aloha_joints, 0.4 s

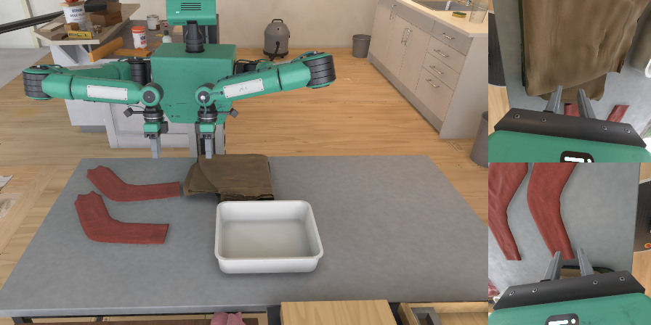R joints 105 34 -95 129 -91 85 1, 446 -84 117, 21 2 -98, -98 -6 -21, 31. L joints 117 34 -107 132 93 -77 10, 429 101 116, 21 2 -98, 98 6 21, 31. Torso joints 507. Base. Camera 1538 296 815, -83 -5 -55, -7 100 1
[2.036, 0.586, -1.871, 2.306, 1.627, -1.335, 0.175, 0.28, 1.828, 0.588, -1.662, 2.247, -1.584, 1.482, 0.024, 0.28, 0.507, 0.000, 0.000, 0.000]

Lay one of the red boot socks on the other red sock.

[2.039, 0.591, -1.870, 2.313, 1.626, -1.335, 0.178, 0.28, 1.831, 0.583, -1.661, 2.250, -1.583, 1.484, 0.032, 0.28, 0.507, 0.027, -0.031, -0.008]
